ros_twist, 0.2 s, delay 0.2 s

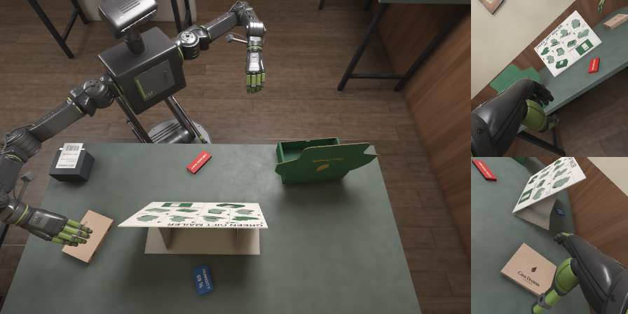R 426 -548 907, 0 1 -100, 85 53 1, 96, tips 14 -29 113, 21 123 113, 4 123 115, -13 124 111, -28 116 93. L 384 284 954, 26 -22 -94, -72 61 -34, 31, tips 15 -24 124, 21 -70 125, 4 -70 125, -13 -70 121, -27 -72 109. Base. Camera 915 -249 1763, -35 30 -89, 64 77 1

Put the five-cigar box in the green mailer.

right_twist: {linear: {x: 0.004, y: 0.000, z: -0.077}, angular: {x: 0.00, y: 0.00, z: -0.07}}
right_gripper: {position: 0.096}
right_thumb: {thumb_x: 0.001, thumb_y: -0.009, thumb_z: -0.010}
right_index: {index_x: 0.000, index_y: 0.009, index_z: -0.007}
right_middle: {middle_x: 0.000, middle_y: 0.008, middle_z: -0.009}
right_ring: {ring_x: 0.002, ring_y: 0.008, ring_z: -0.009}
right_little: {little_x: -0.001, little_y: 0.009, little_z: -0.011}
left_twist: {linear: {x: 0.000, y: 0.000, z: 0.000}, angular: {x: 0.00, y: 0.00, z: 0.00}}
left_gripper: {position: 0.031}
left_thumb: {thumb_x: 0.000, thumb_y: 0.000, thumb_z: 0.000}
left_index: {index_x: 0.000, index_y: 0.000, index_z: 0.000}
left_middle: {middle_x: 0.000, middle_y: 0.000, middle_z: 0.000}
left_ring: {ring_x: 0.000, ring_y: 0.000, ring_z: 0.000}
left_little: {little_x: 0.000, little_y: 0.000, little_z: 0.000}
cmd_vel: {linear: {x: 0.000, y: 0.000}, angular: {z: 0.00}}
